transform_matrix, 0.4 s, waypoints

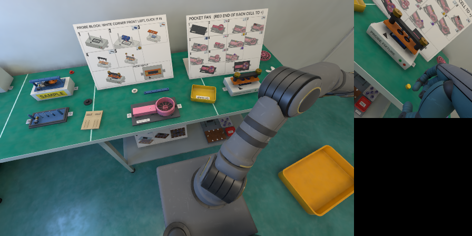R 306 -427 90, 0 0 -100, 100 -6 0, 13, tips 14 22 90, 15 58 91, 5 37 62. Base. Camera 6 142 601, 52 -12 -84, -23 -97 0
matrix: 0.060 0.998 0.000 0.306 0.998 -0.060 0.000 -0.427 0.000 0.000 -1.000 0.090; gripper: 0.013; thumb: 0.014 0.022 0.090; index: 0.015 0.058 0.091; middle: 0.005 0.037 0.062
base: 0.000 0.000 0.000

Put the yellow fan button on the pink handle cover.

matrix: 0.495 0.869 -0.001 0.395 0.869 -0.495 -0.003 -0.471 -0.003 0.001 -1.000 0.090; middle: 0.006 0.037 0.063
